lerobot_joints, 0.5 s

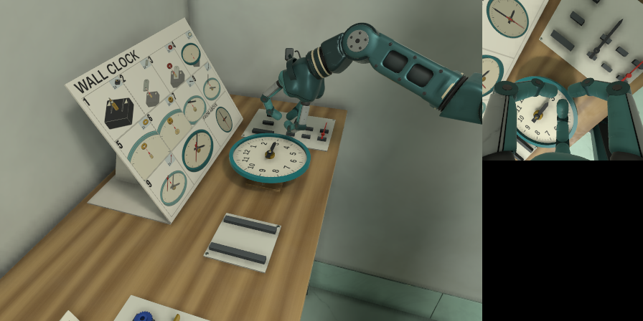R joints -34 12 94 25 -52 143, 471 312 943, 26 21 -94, -42 -85 -31, 18, tips 0 -17 136, 15 9 136, -15 9 137. Torso joints 793. Base. Camera -207 576 1354, 79 -19 -58, -24 -97 -2
{"j1.pos": -33.9, "j2.pos": 11.8, "j3.pos": 94.0, "j4.pos": 24.6, "j5.pos": -52.2, "j6.pos": 143.3, "grip.pos": 12, "thumb_x.pos": 0.0, "thumb_y.pos": -17.3, "thumb_z.pos": 136.1, "index_x.pos": 15.2, "index_y.pos": 8.8, "index_z.pos": 136.3, "middle_x.pos": -15.0, "middle_y.pos": 8.7, "middle_z.pos": 136.5, "t1.pos": 792.8, "forward.pos": 0.0, "left.pos": 0.0, "turn_left.pos": 0.0}

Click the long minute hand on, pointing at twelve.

{"j1.pos": -25.2, "j2.pos": 30.3, "j3.pos": 63.8, "j4.pos": 25.3, "j5.pos": -61.1, "j6.pos": 139.0, "grip.pos": 12, "thumb_x.pos": 0.0, "thumb_y.pos": -16.9, "thumb_z.pos": 136.1, "index_x.pos": 14.9, "index_y.pos": 8.3, "index_z.pos": 136.2, "middle_x.pos": -14.6, "middle_y.pos": 8.4, "middle_z.pos": 136.5, "t1.pos": 792.7, "forward.pos": -0.2, "left.pos": 0.0, "turn_left.pos": 0.0}
